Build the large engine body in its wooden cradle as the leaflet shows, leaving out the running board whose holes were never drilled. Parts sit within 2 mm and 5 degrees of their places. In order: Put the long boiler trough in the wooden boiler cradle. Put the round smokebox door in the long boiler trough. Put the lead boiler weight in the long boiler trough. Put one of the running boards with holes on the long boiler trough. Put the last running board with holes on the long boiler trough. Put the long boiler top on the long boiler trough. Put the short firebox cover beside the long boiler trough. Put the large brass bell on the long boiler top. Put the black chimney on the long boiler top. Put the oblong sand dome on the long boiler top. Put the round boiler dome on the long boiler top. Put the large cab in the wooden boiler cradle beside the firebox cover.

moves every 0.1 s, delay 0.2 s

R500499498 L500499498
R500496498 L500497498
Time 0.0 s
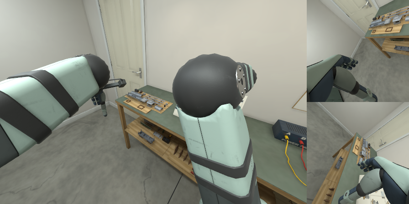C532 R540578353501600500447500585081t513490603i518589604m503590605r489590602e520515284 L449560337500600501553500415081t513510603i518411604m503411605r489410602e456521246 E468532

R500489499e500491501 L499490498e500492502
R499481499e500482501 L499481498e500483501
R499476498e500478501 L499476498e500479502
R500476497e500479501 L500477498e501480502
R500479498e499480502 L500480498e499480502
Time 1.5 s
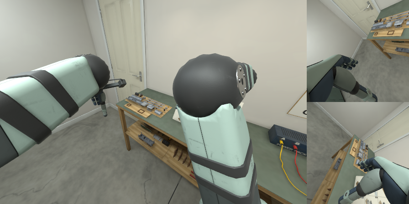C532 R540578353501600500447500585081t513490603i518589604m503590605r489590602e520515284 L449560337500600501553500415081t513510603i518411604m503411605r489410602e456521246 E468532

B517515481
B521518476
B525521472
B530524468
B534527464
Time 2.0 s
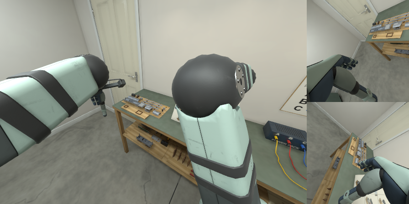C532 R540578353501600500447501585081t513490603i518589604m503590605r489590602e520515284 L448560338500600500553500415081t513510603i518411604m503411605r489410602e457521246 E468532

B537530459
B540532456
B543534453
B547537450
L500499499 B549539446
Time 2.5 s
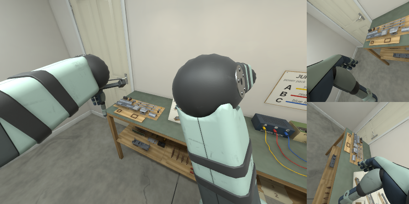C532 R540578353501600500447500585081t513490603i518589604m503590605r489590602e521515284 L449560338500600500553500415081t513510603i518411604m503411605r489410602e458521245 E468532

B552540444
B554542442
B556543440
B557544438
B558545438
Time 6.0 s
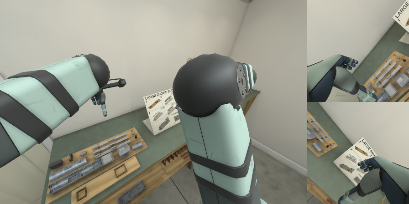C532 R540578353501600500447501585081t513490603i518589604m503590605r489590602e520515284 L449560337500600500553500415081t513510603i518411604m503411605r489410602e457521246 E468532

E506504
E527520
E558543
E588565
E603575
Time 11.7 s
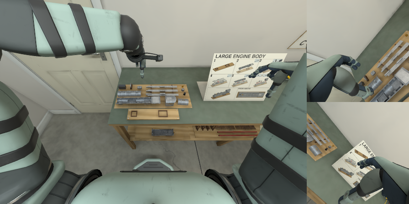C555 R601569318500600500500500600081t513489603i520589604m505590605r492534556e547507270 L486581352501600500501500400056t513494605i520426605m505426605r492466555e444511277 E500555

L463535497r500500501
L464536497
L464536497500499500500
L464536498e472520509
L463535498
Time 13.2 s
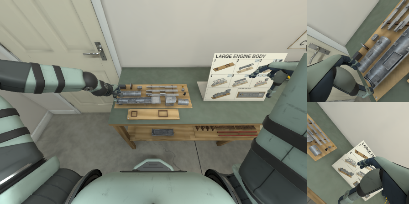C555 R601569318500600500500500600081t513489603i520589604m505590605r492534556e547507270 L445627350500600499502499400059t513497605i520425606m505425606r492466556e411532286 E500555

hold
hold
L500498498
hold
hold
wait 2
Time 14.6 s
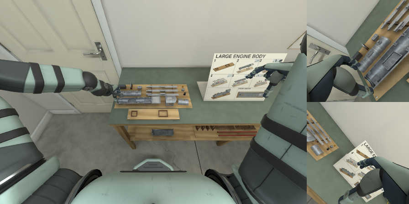C555 R600572319501600497498503600081t513489603i520589604m505590605r492534556e548507271 L445626350500600499502499400059t513497605i520425606m505425606r492466556e411531286 E500555

R488524515495492500500e505506510
R485527517495491499500e505506511
R481530518494489499500e505507512
R477532519494488500500e506508513
R472534519495487500500e506509513
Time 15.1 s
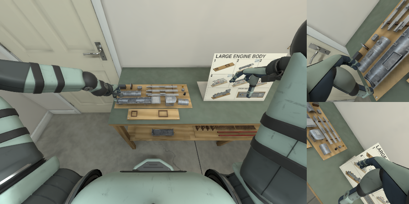C555 R594584327503599488484512598081t513489603i520589604m505590605r492534556e550510275 L445626350500600499502499400059t513497605i520425606m505425606r492466556e411531286 E500555

R468535519495487500500e506510513
R463535519496486500500e506511514
R458534518497485501500e506511515
R454533516497485502500e507512515
R449530514498485503500e507513514
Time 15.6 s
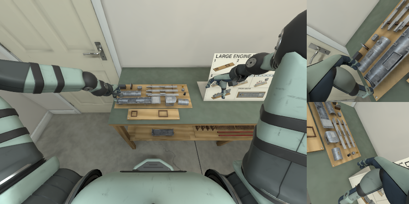C555 R579602338507597479461522589081t513489603i520589604m505590605r492534556e553514282 L445626350500600499502499400059t513497605i520425606m505425606r492466556e411531285 E500555

R445526513499485504500e507513513
R442522511501485504500e506513513
R440518510502487505500e505513513
R440515509502492504500e504514513
R444513509502499502500e501514512
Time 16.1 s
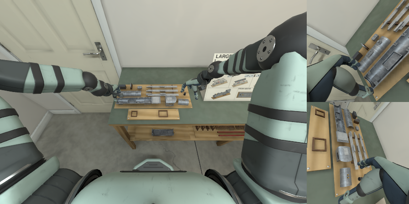C555 R551618346509597478436522574081t513489603i520589604m505590605r492534556e557520289 L445626350500600499502499400059t513497605i520425606m505425606r492466556e411531285 E500555

R449513510502508500500e497514511
R455512509502515499500e494513511
R461509507503517498500e492512510
R466505504504517498500e492512509
R469502502504517498500e493512508
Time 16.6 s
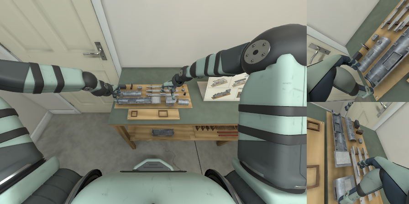C555 R522626352505598480439519577081t513489603i520589604m505590605r492534556e556527294 L445626350500600499502499400059t513497605i520425606m505425606r492466556e411531285 E500555

R472498500505517499500e493512508 L501499499
R476495498505515499500e493510507
R479492496505514499500e493509506
R482490496504513499500e494509505
R486488495504512500500e495509505
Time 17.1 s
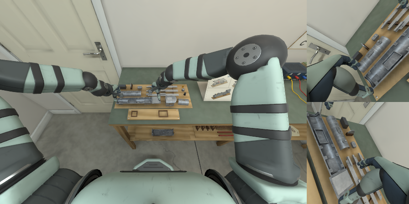C555 R505626354503599487466513593081t513489603i520589604m505590605r492534556e553532298 L445627350500600499502499400059t513497605i520425606m505425606r492466556e411531285 E500555

R489487495505511500500e496508504
R492487495504509500500e495507504
R494488495504508500500e495506503
R495488495503507500500e496506503
R497490495502506500500e497506503
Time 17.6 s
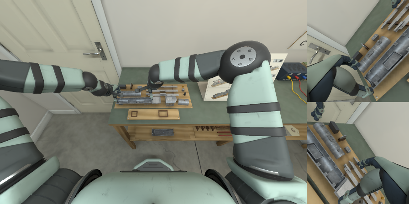C555 R497620352501600494486506599081t513489603i520589604m505590605r492534556e551536300 L445626350500600499502499400059t513497605i520425606m505425606r492466556e411531285 E500555

R498491497502505500500e497504502
R499493497502503500500e498503502
R500495497502502500500e499502501
Re499502501
hold
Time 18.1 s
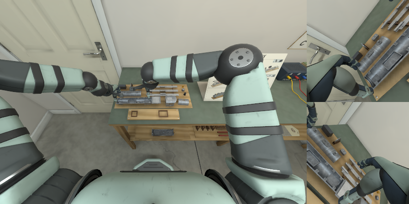C555 R495615351501600499497501600081t513489603i520589604m505590605r492534556e549538301 L445627350500600499502499400059t513497605i520425606m505425606r492466556e412531285 E500555

hold
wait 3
R502499498
R502498498
hold
hold
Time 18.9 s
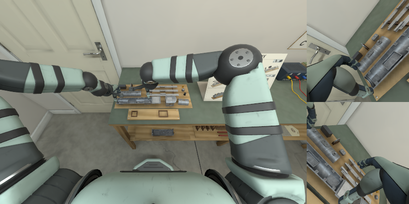C555 R495615350501600500498500600081t513489603i520589604m505590605r492534556e549538301 L445627350500600499502499400059t513497605i520425606m505425606r492466556e412531285 E500555

hold
R501520498t500503501i500494501m500497500
R501538498t500506501i500492501m500493500
R501536499499500500500t500509501m500490500
R501522499i500495500m500495500
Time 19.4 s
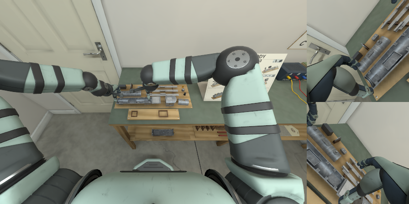C555 R495620350501600500498500600081t513491604i520586605m505588605r492534556e549539302 L445626350500600499502499400059t513497605i520425606m505425606r492466556e411531286 E500555

R501510498t500505500i500496500m500495500
Rt500501500i500499500m500499500
Rt500510501i500495501m500494500r500500499
Rt500502500i500499500m500499500r500500499
Rt500503500i500497500m500496500r500501500
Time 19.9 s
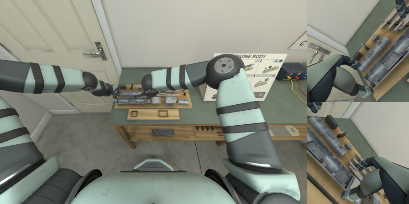C555 R495629350501600499498501600067t513499604i520579605m505580605r492534556e547545304 L445627350500600499502499400059t513497605i520425606m505425606r492466556e411531285 E500555

Rt500509500i500496500m500495500r500500499
Rt500499500i500501500m500499500r500500501
Rt500504500i500498500m500497500
Rt500496500i500501500m500501500
hold
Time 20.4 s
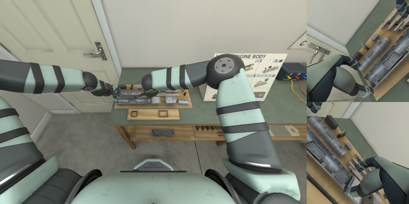C555 R495629350501600499498501600056t513507605i520575606m505575605r492534555e547545304 L445627350500600499502499400059t513497605i520425606m505425606r492466556e411531285 E500555

hold
R501507500 L501508500
R500514501 L502518500500499500500
R500518502 L502522500
R501517501501500499500 L501521500
R501515499 L501519500
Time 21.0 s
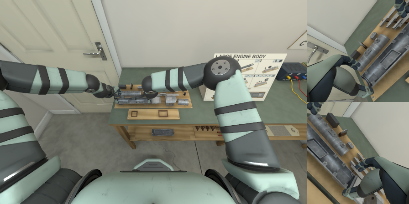C555 R495633351501600499498501600059t513504605i520575606m505575605r492534556e547547305 L445632350500600499503499400059t513497605i520425606m505425606r492466556e412533288 E500555

R500511498 L501516499
R501506498 L501508498
L501502498
hold
Rt500498500m500498500 Li500501500m500502500
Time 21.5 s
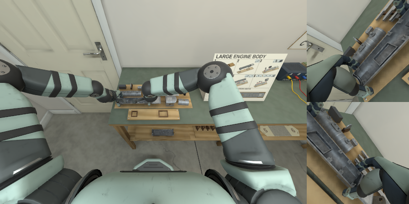C555 R495639351502600500498500600059t513504605i520575606m505575605r492534556e545551306 L445640350500600499503499400059t513497605i520425606m505425606r492466556e413539292 E500555

Rt500502500i500497500m500495500 Lt500497500i500504500m500505500
hold
Rt500502500m500495500 Li500504500m500505500
Rt500502500i500497500m500495500 Lt500497500i500504500m500505500
Ri500497500m500495500 Lt500497500i500504500m500505500
Rm500499500 Li500505500m500506500
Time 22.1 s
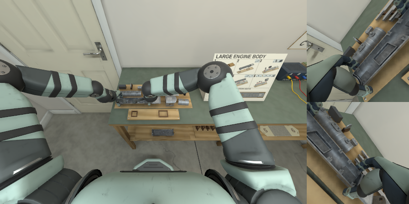C555 R495639351502600500498500600053t513505605i520572606m505570605r492534556e545551306 L445640350500600499503499400052t513494605i520429605m505430606r492466556e413539292 E500555

Rt500502500i500497500m500501500 Lt500497500i500505500m500500499
Ri500496500 Lt500497500i500505500
Lt500497500i500505500
Rt500502500i500499500 Lt500496500i500503500m500504500r500500499
Ri500501500 Lt500486498i500507498m500510498r500500498
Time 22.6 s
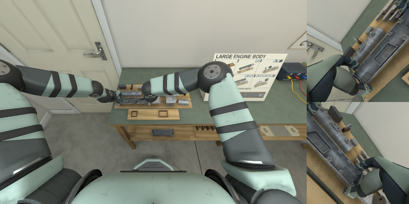C555 R495639351502600500498500600049t513507605i520568606m505569606r492534556e545551306 L445640350500600499503499400045t513491605i520434606m505433605r492466556e413539292 E500555

Rt500502500 Lt501476495i499511497m500514497r500500497
Rt500503500 Lt502474495i499512498
Lt502474494i499514498m499514497r500500498
Rt500503500 Li499515497r500500498
Rt500499500m500499500 Lt502474494r500500498
Rt500506499i500497499m500496499r500500499 Lr500500498
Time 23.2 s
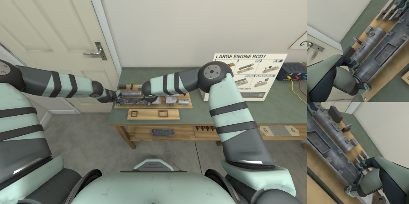C555 R495639351502600500498500600047t513510605i520569606m505569606r492534556e545551306 L445640350500600499503499400040t513489605i520436605m505436605r492466553e413539292 E500555

Rt501515498i500492499m500492498r500500497
Rt502525495i499488498m500488497 Li499513497m500513496r500500498
Rt502524494i499489498
Rt502526494i499486498m499486497r500500498 L501498499
Rr500500498 Lr500499498
Rt502525494r500500498
Rr500500498
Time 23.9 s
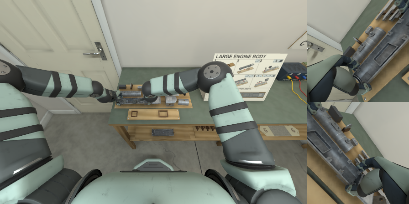C555 R495639351502600500498500600040t513513605i520566605m505566605r492534552e545551306 L445640350500600499503499400040t513489605i520437605m505437605r492466549e413539292 E500555

hold
Rt502526493r500500498 Lr500499499
hold
hold
R501498499r500501498
L502497499
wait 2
Rr500501499
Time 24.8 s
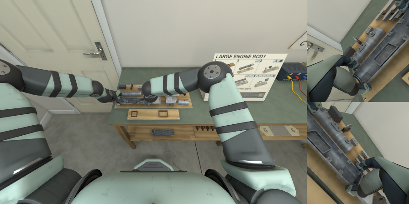C555 R495639351502600500498500600040t513513604i520565605m505566605r492535548e545551306 L445640350500600499503499400040t513489605i520437605m505437605r492464547e413539292 E500555

hold
R500495499 L501495498
R501489499 L501490498
R501480499e505492498 L501481498
R501472499 L501472498
R501466498 L501468498e497486487
R502465497 L502466498e498486487
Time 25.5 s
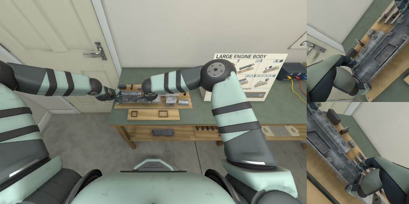C555 R495634351502600500498500600040t512513604i520565605m505566605r492536547e546549305 L446634350500600499503499400040t513489605i520437605m505437605r492464547e413536289 E500555

R509469491 L509470491
R521478480500501500500 L521478481
R533487470 L533487472500501500500
R539493465500502500500 L539494467501502500500
R540498463 L540499465
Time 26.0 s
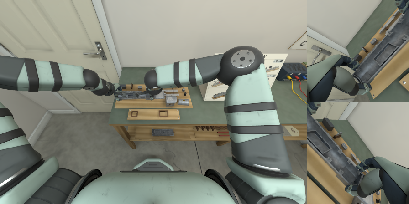C555 R501620346502600500498500600040t512513604i520565605m505566605r492536547e553539302 L452620345501600499503499400040t513489605i520437605m505437605r492464547e414527283 E500555

R539501463500502500500e531496494 L538503465501501500500
R531507470e524502497 L530509472
R518515483e510507502 L517516484500501500500
R507521493 L506521494
R500523498 L500523498
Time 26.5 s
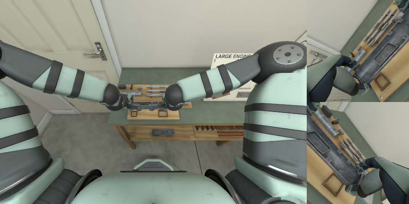C555 R519622329502600501501499600040t512513604i520565605m505566605r492536547e567535299 L469623330501600501500501400040t513489605i520437605m506437605r492464547e429521286 E500555

R499521498 L499521499
R500515497 L500516498
R501508497 L500509498
R501502498 L500503498
hold
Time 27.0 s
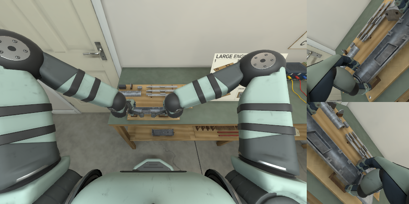C555 R520633328502600501501499600040t513513604i520565605m505566605r492536547e566541302 L471634328501600500500500400040t513489605i520437605m506437605r492464547e435528293 E500555

R500498499
hold
R500499499 L500499499
R500501500 L500502500
R500502500 L499503500
hold
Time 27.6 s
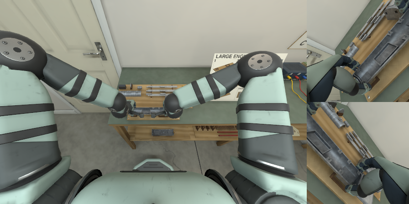C555 R520634328502600501501499600040t513513604i520565605m505566605r492536547e565542303 L470635329501600500500500400040t513489605i520437605m506437605r492464547e435529294 E500555

hold
hold
R500499498 L500500498
R501501498 L501501498
R501502499 L501503498
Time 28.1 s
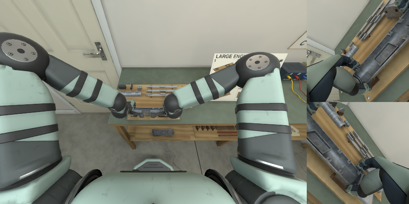C555 R520635329502600501501499600040t513513604i520565605m505566605r492536547e565543303 L470636329501600500500500400040t513489605i520437605m506437605r492464547e435530295 E500555

R500502499 L500503498
R500501498
R500499498
hold
hold
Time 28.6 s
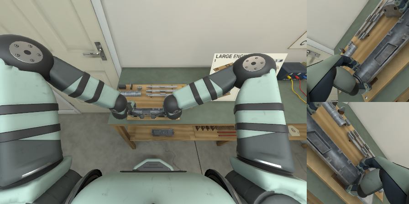C555 R520637328502600501500499600040t513513604i520565605m505566605r492536547e564544303 L470638329501600500500500400040t514489605i520436605m506437605r492464547e436531296 E500555

L500500499
R500501499t501520496i499490498m500490497 L500501499t501480496i498511498m500511496
Rt500507499i500496499m500496499 Lt500493499i499504499m500504499
Rt500499500i500501500m500501500 Lt500501500i500499500m500499500
hold
Ri500501500m500501500 Li500499500m500499500
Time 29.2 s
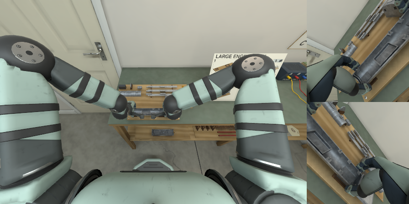C555 R520637329502600501501499600042t513511604i520566605m505566605r492536547e564545304 L470638329501600501500501400042t513491604i520436605m506436605r492464547e436531297 E500555

Rt500501500i500501500m500501500 Lt501500500i500499500m500499500
Rt500498500i500504500m500503500 Lt500502500i500497500m500497500
Rt500493500i500506500m500507500r500499503 Lt500505500i500493500m500493500r500501502
Rt500492500i500507500m500507500r500498505 Lt499506500i500492500m500492500r500501504
Rt500495500i500504500r500498507 Lt499503500r500501504
Rt500499500m500502500 Lm499497500r500501505
Rr500500504 Lr500501505
hold
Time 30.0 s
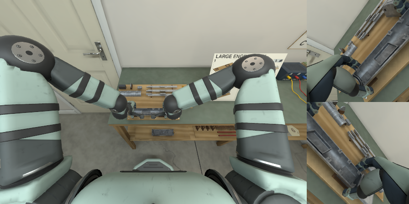C555 R520637329502600501501499600058t513503605i520574605m505574605r492534551e564545304 L470638329501600500500500400057t513497605i520427605m506427605r492465550e436532297 E500555

hold
Rr500500501 Lr500500501
hold
R500500498 L500501499
hold
R499500499
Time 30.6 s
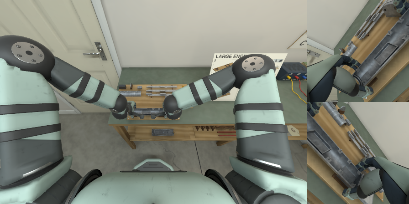C555 R520637329502600501501499600058t513504605i520574605m505575605r492534555e564545304 L470638329501600500500500400058t513496605i520426605m505426605r492466555e436532297 E500555

hold
hold
R501486499 L500484499e492491492
R501473499 L500470500t500498500i500502500m500502500e488481484
R501467501 L499469504501504501500t500495500i500506500m500505500
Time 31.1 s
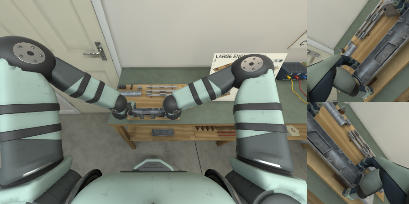C555 R520637329502600500501500600058t513504605i520574605m505575605r492534555e564545304 L470638329501600500500500400058t513496605i520426605m505426605r492466555e436532297 E500555

R502469507e515486490 L498477509502508502500t500491500i500509500m500509500
R507475522 L497487516502513502500t500489500i500511500m500511500
R511481536 L497495520502517502500t500489500i500511500m500511500
R513484543 L496499522503518503500t500490500i500510500
R514486543 L495499522503518503500t500492500i500505500m500505500
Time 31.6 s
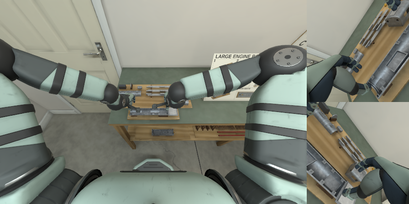C555 R522622336502600501501499600058t513504605i520574605m505575605r492534555e571537300 L469626335498600503485503401038t513487605i520436605m505436605r492466555e427526290 E500555

R514486542 L496499521503519503500t500497500i500503500m500504500
R514487541501499500500e505508502 L496498521503519503500i499500500m500501500
R514489541e501509504 L496499521503518503500t500494499i499504500m500504499
R513493538e496509506 L496500522503518503500t500499500i500501500m500501500
R508500524e495507506 L495500522504519503500t500496499i500502499m500503499
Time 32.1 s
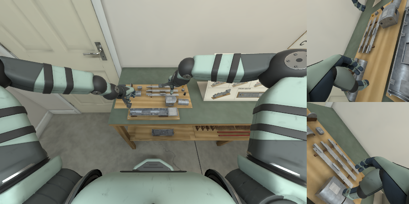C555 R529615358502600500500500600058t513504605i520574605m505575605r492534555e577538298 L467626347495599509453506412023t513479605i520443605m505443605r492466555e416531289 E500555

R503507508e497507505 L495499521504519503500t500501500i500499500m500499500
R500506500e498506504 L496499521503518503500i500499500
L496499521503518503500
R501499498500500500500 L496499521503519503500
L496500521503519503500
